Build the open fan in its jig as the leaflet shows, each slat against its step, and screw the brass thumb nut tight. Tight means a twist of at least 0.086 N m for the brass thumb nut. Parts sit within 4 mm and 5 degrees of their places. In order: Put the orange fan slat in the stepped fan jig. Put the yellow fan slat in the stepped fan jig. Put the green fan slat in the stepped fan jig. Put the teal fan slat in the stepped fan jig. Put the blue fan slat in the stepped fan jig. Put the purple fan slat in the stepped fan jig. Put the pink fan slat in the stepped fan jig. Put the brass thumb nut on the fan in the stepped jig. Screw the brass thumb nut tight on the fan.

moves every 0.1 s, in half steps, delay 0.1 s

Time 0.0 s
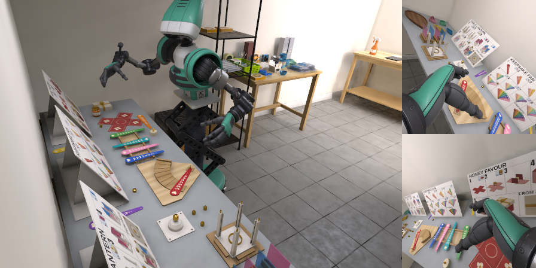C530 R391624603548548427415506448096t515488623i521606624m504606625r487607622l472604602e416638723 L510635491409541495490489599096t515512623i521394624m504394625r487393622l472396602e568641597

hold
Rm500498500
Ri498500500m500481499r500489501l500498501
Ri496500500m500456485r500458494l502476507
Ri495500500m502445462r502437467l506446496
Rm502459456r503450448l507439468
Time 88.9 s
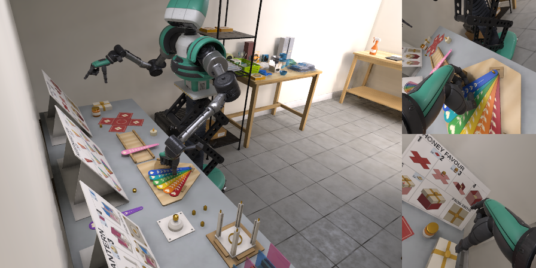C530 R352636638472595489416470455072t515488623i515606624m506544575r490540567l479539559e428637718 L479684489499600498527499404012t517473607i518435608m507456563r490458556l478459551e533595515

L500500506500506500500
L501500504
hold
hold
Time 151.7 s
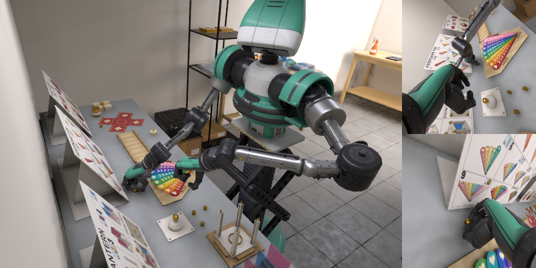C530 R443689459500600500401500516003t518534606i518559608m507545563r490542556l478541551e503643533 L495653427476597492570512429003t517467606i518443608m507457574r490460566l478461559e601600388

L478598562510518495500t500497500
L472586575520514487500t500497500
L462564589532510474500t500501499i500501499
L455546598542506462500t501497498i501505498m500500499r500499499l501500499
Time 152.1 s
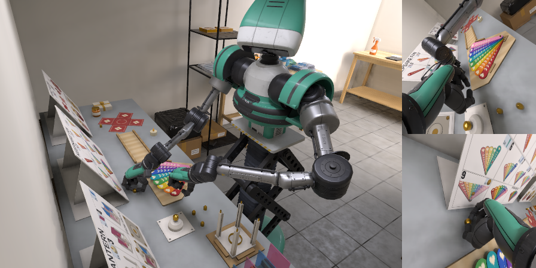C530 R443689459500600500401500516003t518534606i518559608m507545563r490543556l478541551e503643533 L490670441483598505563515424000t517464607i518443608m507457574r490460566l478461559e591609390

L455534599541504460500t501500500i500501500m500500501r500499500l501500501e396546549
L460534595533504464500t501497499i501503499m499500500r500500499l501500500e407538555
L473538567521502479500t500500501i500498501m499500501r500500501l500500501e437530546
L485538537509500492500t500499500i500501500
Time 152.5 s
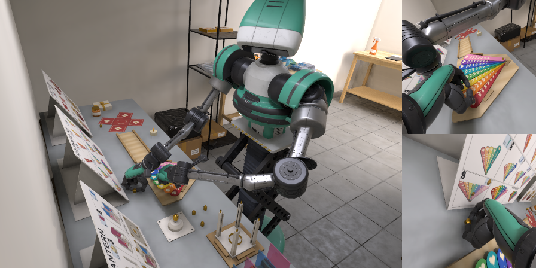C530 R443689459500600500401500516003t518534606i518559608m507545563r490543556l478541551e503643533 L482679463512594532565517426000t518463605i519446607m506457574r490460566l479461559e567620403

L494528513t499500501i499498501
L499516504
R502496501 L500506500
R501492502 L500502500500500500500
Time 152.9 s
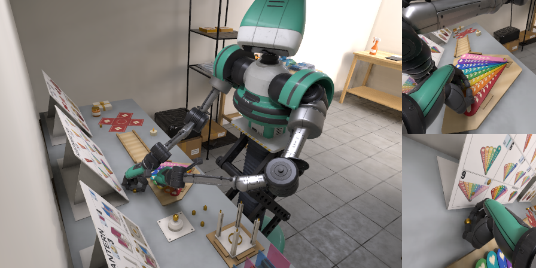C530 R444689459500600500401500516003t518534606i518559608m507545563r490543556l478541551e503643533 L481683465512594533565517426000t517463606i519444608m506457574r490460566l479461560e566623406

R501484502
R503476503498496499500
R509462507498480501500e488504534
R518454511498460501500e479504560
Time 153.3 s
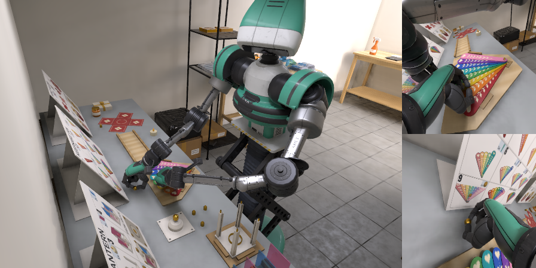C530 R444684460500600499401500510003t518534606i518559608m507545563r490543556l478541551e502643537 L481683465513593533565517426000t517463606i519444608m506457574r490460566l479461560e566623406

R524454517496442505500e480504584
R529460521495432509500e485502596
R533464522495426511500e486496600
R534468520495426511500e484486599
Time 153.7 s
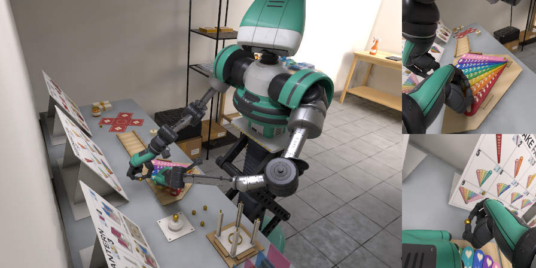C530 R450675463494600495407493464003t518534606i518559608m507545563r490543556l478541551e498643556 L481683465513593533565517426000t517463606i519444608m506457574r490460566l479461560e566623406

R532472520494426513500e481474596
R529474521494426515500
R531476521496428515500
R529476521498428516500
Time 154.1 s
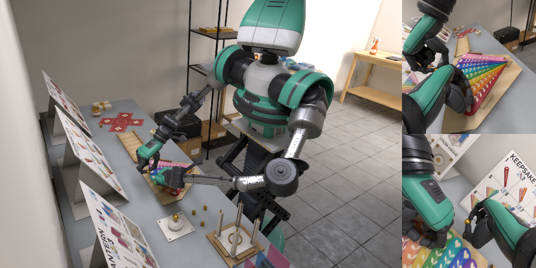C530 R457669467488599488440483422003t518534606i518559608m507545563r490543556l478541551e494636575 L481683465513593533565517426000t517463606i519444608m506457574r490460566l479461560e566623406

R530478519501428517500
R530480519501428517500
R529484521504428516500
R529484521506428516500
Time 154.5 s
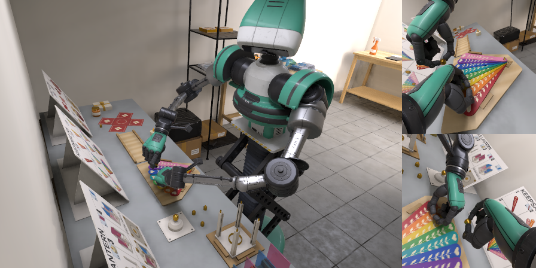C530 R464665471483597482490481402003t518534606i518559608m507545563r490543556l478541551e488624586 L481683465513593533565517426000t517463606i519444608m506457574r490460566l479461560e566623406

R530486519508426515500
R530490519511426513500
R530492519514428510500t500506497i502491495
R530494519514428508500
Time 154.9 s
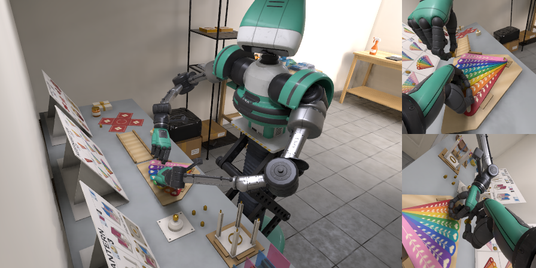C530 R470663475483597481542490410003t518534606i518559608m507545563r490543556l478541551e483617586 L481683465513593533565517426000t517463606i519444608m506457574r490460566l479461560e566623406

R530496517517428507500
R530500517517428505500
R532502518517426505500
R532502518518426503500
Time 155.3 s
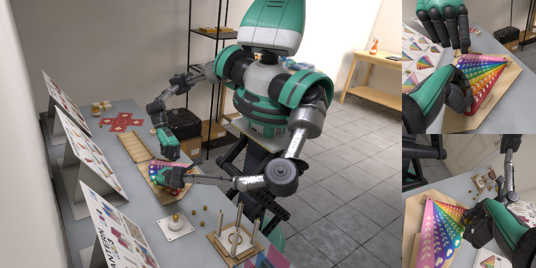C530 R477663480487598484582502444003t517534606i519559608m507545563r490543556l478541551e479617578 L481683465513594533565517426000t517463606i519444608m506457574r490460566l479461560e566623406

R532504518518428501500
R530504517518428501500
R532506518516426501500e484494441
R534508518515426500500e485490444
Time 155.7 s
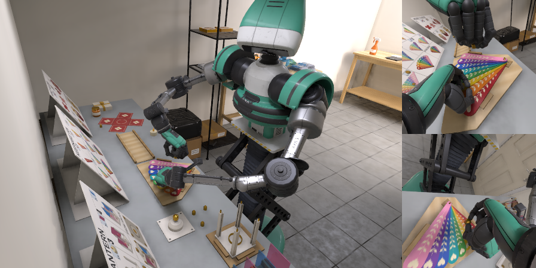C530 R484664484493599490600506494003t517534606i519559608m507545563r490543556l478541551e476617567 L481683465513594533565517426000t517463606i519444608m506457574r490460566l479461560e566623406

R534510520513426499500e491494445
R534512520513426499500e493498446
R536514521513426499500e488482449
R538516521511426499500e483464451
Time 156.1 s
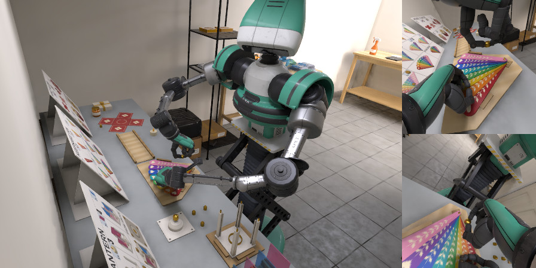C530 R491666488497600495591505541003t517534606i519559608m507545563r490543556l478541551e474616559 L481683465513593533565517426000t517463606i519444608m506457574r490460566l479461560e566623406

R540518522507426498500e482454453
R539524524507428498500e486458454
R531530521504440499500e493470460 L502500501
R525532515502454501500e495478465
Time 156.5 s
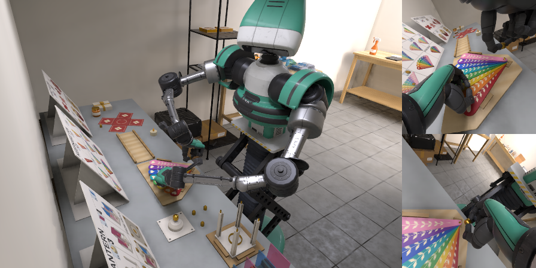C530 R500672493500600499554501584003t517534606i519559608m507545563r490543556l478541551e471606547 L481683465513593533565517426000t517463606i519444608m506457574r490460566l479461560e566623406

R514526508500474500500e498488479
R507514504
R502504501
hold
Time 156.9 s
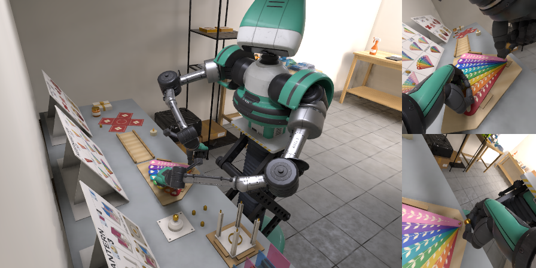C530 R502676494500600499544501590003t517534606i519559608m507545563r490543556l478541551e470605544 L481683465513593533565517426000t517463606i519444608m506457574r490460566l479461560e566623405

R500500500
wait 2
Re507522506
Re515546515
R502500501e520556516
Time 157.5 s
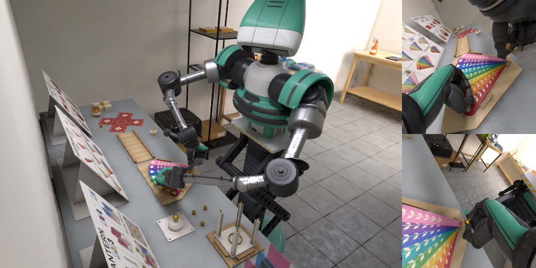C530 R502676494500600499544500590003t517534606i519559608m507545563r490543556l478541551e472610546 L481683465513593533565517426000t517463606i519444608m506457574r490460566l479461560e566623405

Re523554515
Re526552512
Re523542509
hold
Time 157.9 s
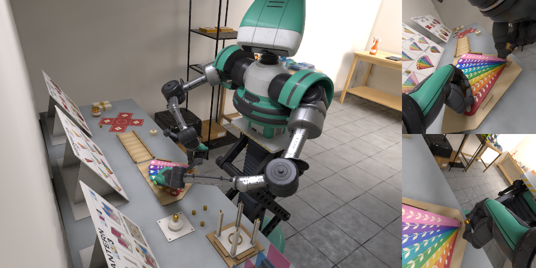C530 R502676494501600499544500590003t517534606i519559608m507545563r490543556l478541551e477620549 L481683465513594533565517426000t517463606i519444608m506457574r490460566l479461560e566623405

hold
hold
L500502500
L500506500
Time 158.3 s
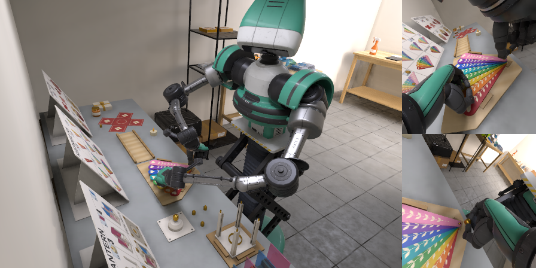C530 R502676494500600499544501590003t517534606i519559608m507545563r490543556l478541551e477621549 L481684465513593533565517426000t517463606i519444608m506457574r490460566l479461560e566623405

L500508500
L500510500
L500510500
L500498500
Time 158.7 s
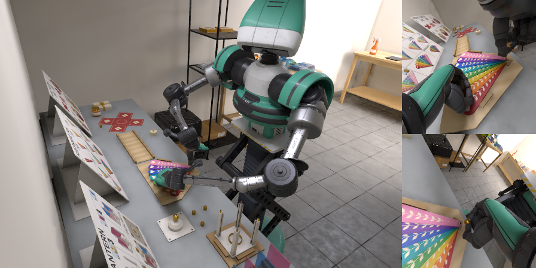C530 R502676494500600499544501590003t517534606i519559608m507545563r490543556l478541551e477621549 L481685465513593533565517426000t518462605i519444608m506457574r490460566l479461560e566624406

L502498501
hold
hold
hold
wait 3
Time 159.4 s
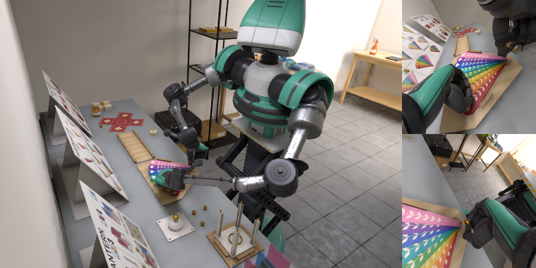C530 R502676494500600499544501590003t517534606i519559608m507545563r490543556l478541551e477621549 L481685465513594533565517426000t517462606i519444608m506457574r490460566l479461560e566623406

L501502502
L501504502
Lt500500501
Rt501506498
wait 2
R492506500 Lt500502502
R485512502e494490500 L502504501
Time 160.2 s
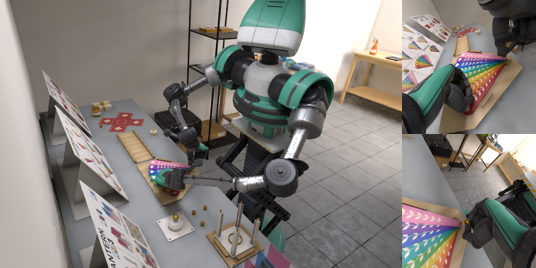C530 R502676494500600499544501590003t518533606i519558608m507545563r490543556l478541551e477621549 L481685465513594533565517426000t518461606i519444608m506457574r490460566l479461560e566624406

R485516502e492484500
R490514499e493486496 Lt500503502
R496508499 L501506502
hold
